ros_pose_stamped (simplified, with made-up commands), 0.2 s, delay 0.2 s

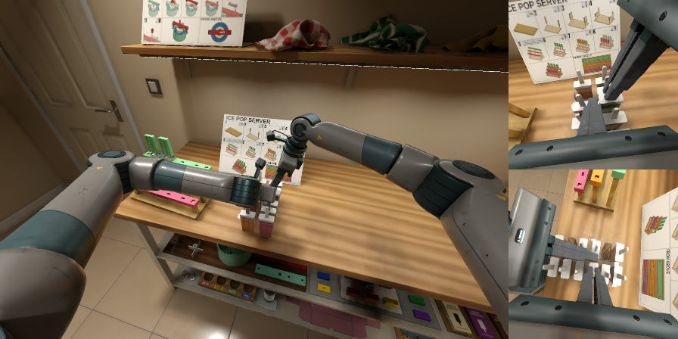R 675 87 1008, 0 31 -95, 100 -1 0, 5. L 668 127 978, 73 -1 -68, -2 -100 0, 0. Base. Head 14 37. Camera 138 22 1492, 77 20 -60, 25 -97 0
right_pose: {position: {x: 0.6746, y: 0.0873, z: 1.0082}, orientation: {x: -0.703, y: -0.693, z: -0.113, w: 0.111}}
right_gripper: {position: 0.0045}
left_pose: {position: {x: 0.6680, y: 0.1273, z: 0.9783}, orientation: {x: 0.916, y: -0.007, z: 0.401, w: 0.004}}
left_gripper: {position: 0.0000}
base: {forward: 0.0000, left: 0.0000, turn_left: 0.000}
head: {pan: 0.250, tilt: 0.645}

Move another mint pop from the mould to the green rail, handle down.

right_pose: {position: {x: 0.6754, y: 0.0877, z: 1.0902}, orientation: {x: -0.704, y: -0.693, z: -0.111, w: 0.112}}
right_gripper: {position: 0.0000}
left_pose: {position: {x: 0.6612, y: 0.1286, z: 0.9901}, orientation: {x: 0.923, y: -0.008, z: 0.385, w: 0.002}}
base: {forward: 0.0000, left: -0.0001, turn_left: 0.000}
head: {pan: 0.250, tilt: 0.647}
